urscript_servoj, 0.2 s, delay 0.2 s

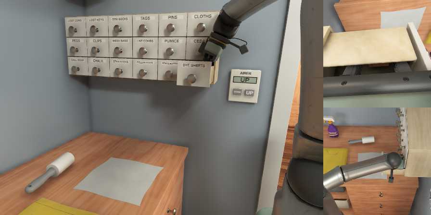R joints -63 15 -127 106 35 75 -71, 340 -275 367, 40 0 -92, 1 100 0, 49. Torso joints 531. Camera 233 473 433, 30 -92 -23, -95 -32 3
servoj([-1.0925, 0.2692, -2.2237, 1.8467, 0.6053, 1.3107, -1.2386])
rq_move(141)
set_torso([0.531])

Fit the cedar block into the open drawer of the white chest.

servoj([-1.1138, 0.2830, -2.2994, 1.7754, 0.5976, 1.4115, -1.2366])
